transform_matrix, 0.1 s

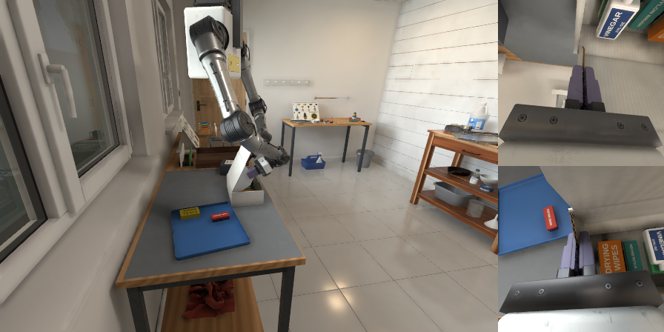R 207 -174 169, -80 -34 -50, -40 92 1, 2. L 136 35 161, -57 -22 -79, 34 -94 2, 2. Base. Camera 404 -1204 605, -18 92 -35, 98 20 2
right matrix: -0.450 -0.402 -0.798 0.207 -0.211 0.916 -0.343 -0.174 0.868 0.014 -0.496 0.169; gripper: 0.002
left matrix: 0.749 0.339 -0.570 0.136 0.259 -0.940 -0.220 0.035 -0.610 0.017 -0.792 0.161; gripper: 0.002
base: 0.000 0.000 0.000

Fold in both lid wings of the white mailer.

right matrix: -0.322 -0.400 -0.858 0.218 -0.159 0.917 -0.367 -0.169 0.933 0.018 -0.359 0.154; gripper: 0.000
left matrix: 0.659 0.342 -0.670 0.147 0.225 -0.940 -0.258 0.038 -0.718 0.019 -0.696 0.145; gripper: 0.000
